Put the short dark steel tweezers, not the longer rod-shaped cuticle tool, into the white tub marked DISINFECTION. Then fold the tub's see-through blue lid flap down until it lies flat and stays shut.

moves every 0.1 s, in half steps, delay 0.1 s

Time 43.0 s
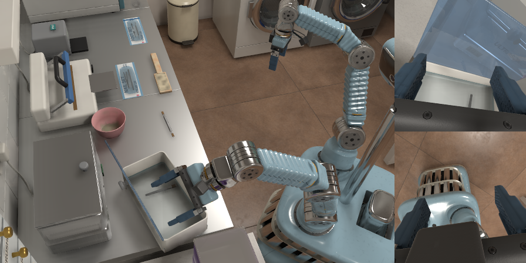C549 R586739558500600500547500588094e657715543 L485700369417554484457457579094e593718399

L491444441520494537500
L483452446521496538500
L477464458520496537500
L476472470518498533500
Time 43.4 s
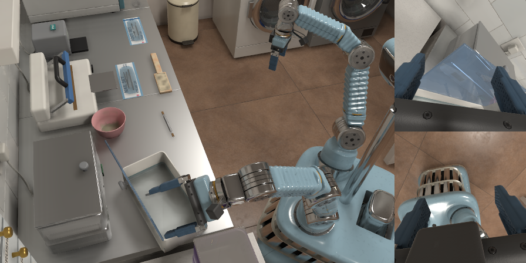C549 R586739557500600500547500588094e657715543 L483689357407534486467437570094e591719397

L476482484514498525500
L473490493508500517500
L465496499
L456502501501500504500
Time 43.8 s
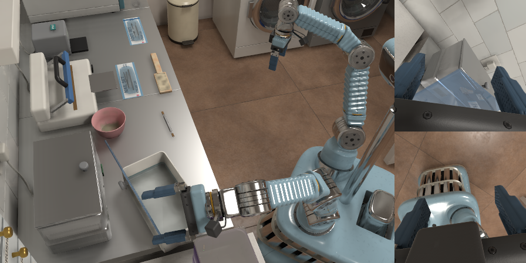C549 R586739557500600500547500588094e657715543 L478685353402519488478425563094e590720396

L458502511
L473498521
L500488525500500497500
L521482524500500494500
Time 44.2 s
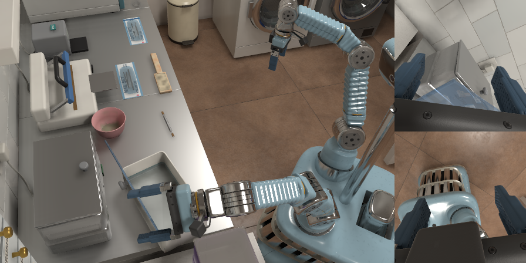C549 R586739557500600500547500588094e657715543 L470686355402517488479425562094e582724395

L538478527500500492500
L550480532500500492500
L559486540501500490500
L567494544501500490500
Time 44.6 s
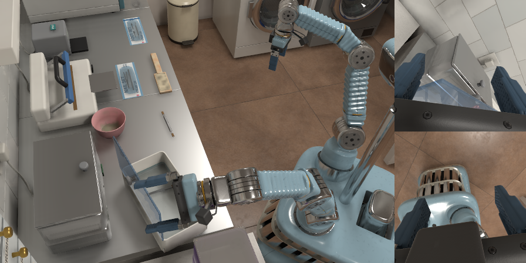C549 R586739557500600500547500588094e657715543 L477683360403523488475426562094e591719398

L561504541501500490500
L552512535501502490500
L547520530503502492500
L544524530503500492500
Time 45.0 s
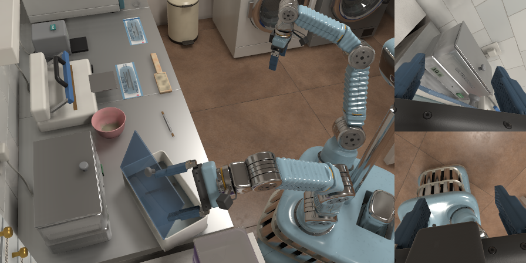C549 R586739557500600500547500588094e656715543 L487685367405528488471427562094e602716398

L541524530501500493500
L537524528501500493500
L535528524501500493500
L533534521501500490500
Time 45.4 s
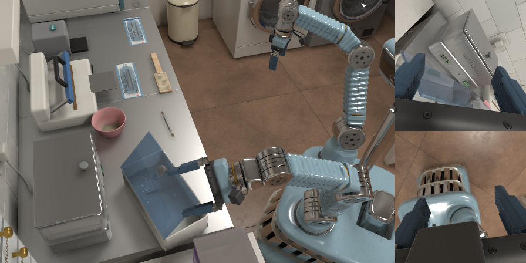C549 R586739557500600500547500588094e656715543 L495690372406532488468428561094e614715397

L531542523501500490500
L528550523501500490500
L524548518501500493500
L518542513501500493500
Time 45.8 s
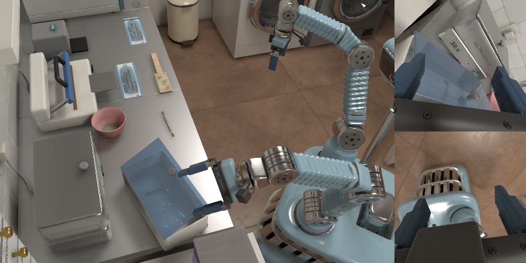C549 R586739558500600500547500588094e656715543 L500698377408538488463429561094e623714398

L511528506
L507518501
L504508501
L504504501
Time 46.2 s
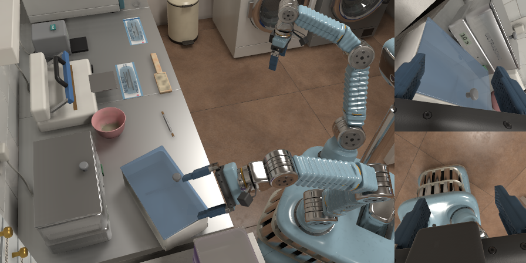C549 R586739558500600500547500588094e656715543 L502705378409540489461430560094e627715398

L503500500
L503500500
L503500500
L503500500
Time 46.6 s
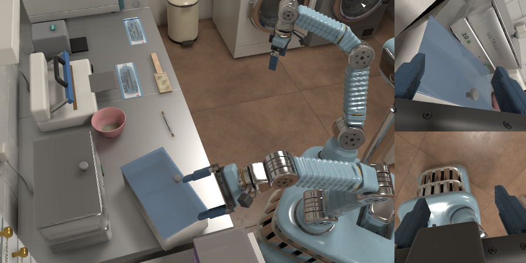C549 R586739558500600500547500588094e656715543 L503707378409541489461430560094e628715398

L503500500
L503500500
L503500500
L503500500
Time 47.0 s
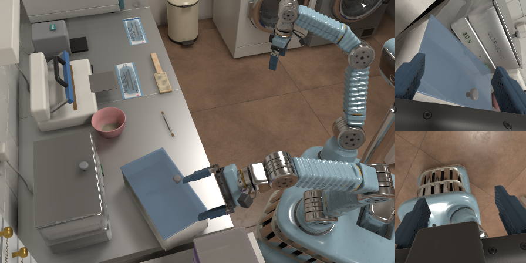C549 R586739558500600500547500588094e656715543 L503707378409541489461430560094e628715398

hold
hold
L503492500
L508484500
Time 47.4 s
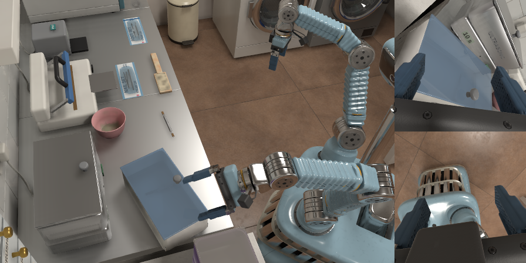C549 R586739558500600500547500588094e656715543 L503707378409540489461430560093e629715398

L520470503500500503500
L535460504500500508500
L552450507499500516500e548504508
L565448508497500520500e564510510
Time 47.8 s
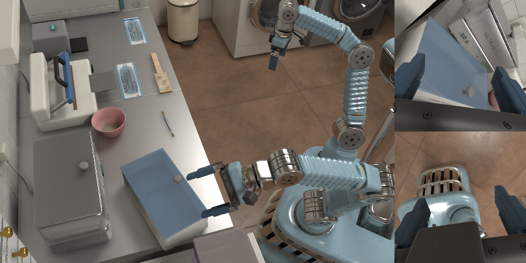C549 R586739558500600500547500588094e656715543 L506703379408539489463430560094e631715398

L571448508496500521500e571514508
L568454508497502520500e566518507
L554466506499502516500e552514504
L538476504500500511500e534512503
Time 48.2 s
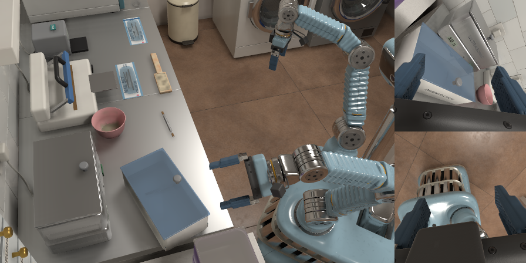C549 R586739558500600500547500588094e656715543 L519694381404526488473426562094e644718400

L518486501500500506500e517506500
hold
hold
L503498500
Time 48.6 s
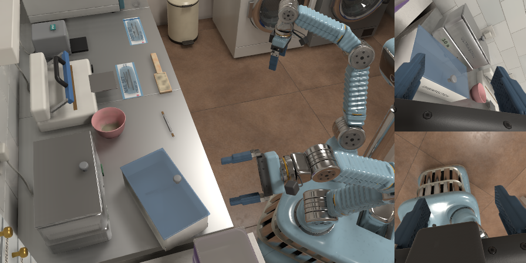C549 R586739558500600500547500588094e656715543 L523691381403521488477425562094e648719400

hold
hold
hold
hold
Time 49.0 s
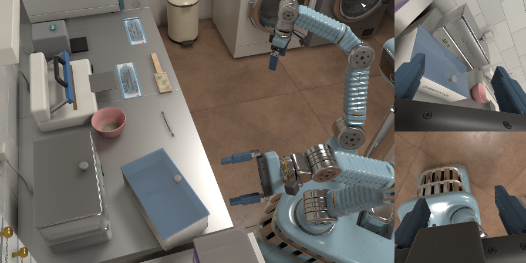C549 R586739558500600500547500588094e656715543 L523691381403521488477425562094e648719400

hold
hold
hold
hold
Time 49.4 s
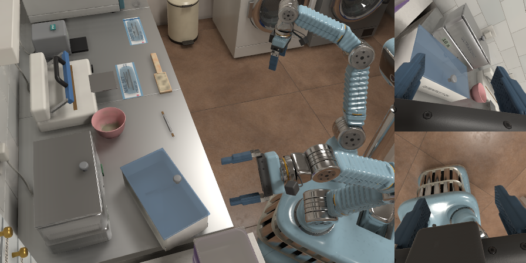C549 R586739558500600500547500588094e656715543 L523691381403521488477425562094e648719400

hold
hold
hold
hold
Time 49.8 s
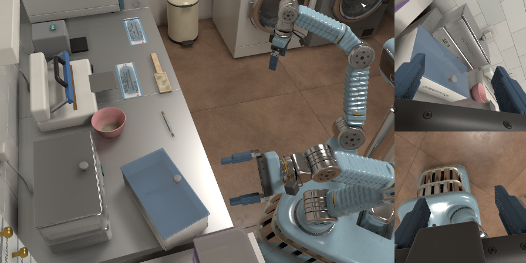C549 R586739558500600500547500588094e656715543 L523691381403521488477425562094e648719400

hold
hold
hold
hold
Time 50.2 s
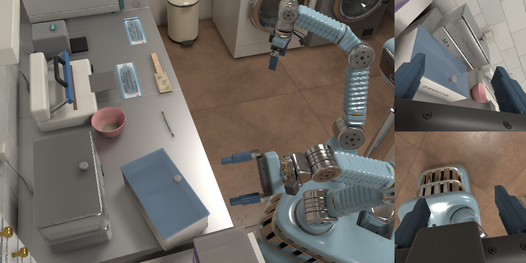C549 R586739558500600500547500588094e656715543 L523691381403521488477425562094e648719400

done
